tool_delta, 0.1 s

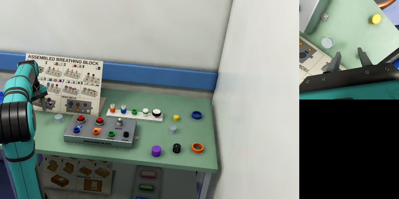R -499 953 1230, 8 99 -6, -67 1 -74, 51. Base. Camera 1845, 3 57 82, 100 -5 0

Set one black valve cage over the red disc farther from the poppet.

R449539515499491513500 B500500500
